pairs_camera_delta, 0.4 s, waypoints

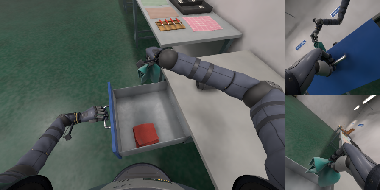R 33 -170 657, -10 27 96, -26 -94 24, 1, tips 14 35 125, 21 51 126, 4 51 125, -13 47 121, -28 49 109. L -211 137 725, 75 25 62, -63 57 53, 0, tips 14 -42 123, 23 -49 123, 5 -49 122, -12 -52 120, -27 -58 109. Base. Head 0 54. Camera 1372, 0 -59 -81

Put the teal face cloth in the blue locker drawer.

R: position x=-36 y=-20 z=+50 rotation rx=+1.2 ry=+1.4 rz=+2.5 grip=-1 thumb thumb_x=+3 thumb_y=+21 thumb_z=-8 index index_x=-1 index_y=-11 index_z=-4 middle middle_x=+1 middle_y=-5 middle_z=-3 ring ring_x=+0 ring_y=+0 ring_z=+0 little little_x=+0 little_y=+0 little_z=+0 | L: position x=+0 y=-1 z=-3 rotation rx=-0.1 ry=-0.1 rz=+0.0 thumb thumb_x=+6 thumb_y=-35 thumb_z=-20 index index_x=-4 index_y=+15 index_z=-8 middle middle_x=+0 middle_y=+4 middle_z=-2 ring ring_x=+0 ring_y=+2 ring_z=-1 little little_x=+1 little_y=+3 little_z=-1 | base forward=+0 left=+0 turn_left=+0.0 | head pan=+0.0 tilt=-0.1
